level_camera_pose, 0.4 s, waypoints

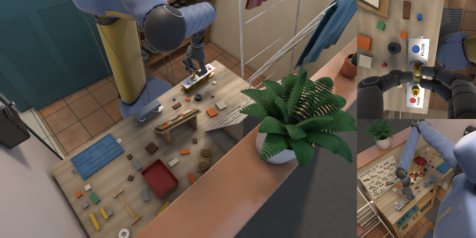R 98 900 905, 2 100 -3, -67 4 74, 13, tips 0 -18 158, 15 16 160, -15 17 160. Base. Camera 1009, 0 84 55, 100 -1 0
R525725476502600497433504574013t500500500i500500500m500500500 B500500500

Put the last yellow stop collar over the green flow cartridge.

R524726476502600497433504574000t500502499i500497499m500497498
